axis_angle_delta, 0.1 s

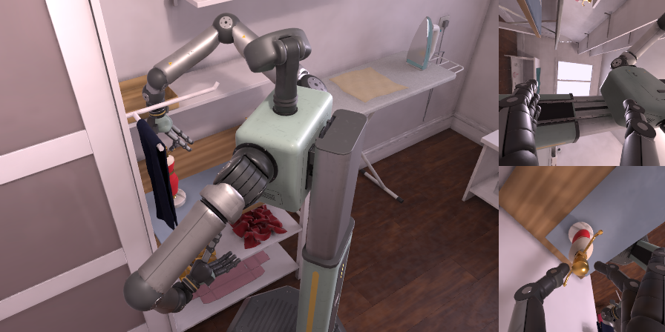R 568 -74 1025, -1 0 -100, -93 -37 1, 37, tips 0 -28 145, 23 102 130, 0 27 146, -23 103 129. L 195 140 865, -32 -90 30, 19 26 95, 126, tips 0 76 145, 23 -74 147, 0 -74 147, -23 -74 147. Base. Camera -319 948 2004, 35 -69 -63, -90 -44 -2

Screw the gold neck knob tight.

right position: 0.1 0.0 0.0; rotation: -0.04 -0.05 -1.00 0.2; gripper: 3.3; thumb: 0.0 0.3 0.0; index: 0.0 0.1 -0.1; middle: 0.0 -0.3 0.0; ring: 0.0 0.0 0.0
left position: 0.0 0.0 0.0; rotation: 0.09 -1.00 0.01 0.1; thumb: 0.0 0.0 0.0
base: 0.0 0.0 0.0
